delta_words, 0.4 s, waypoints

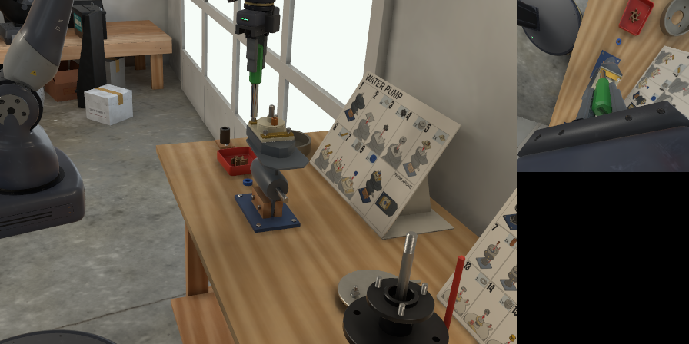R 10 349 1268, -1 100 -1, 48 1 88, 25. Base. Camera 700, 2 43 90, 100 -4 0

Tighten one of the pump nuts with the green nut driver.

R left 1 down 8 away 1 cw 2 close 25 B500500500
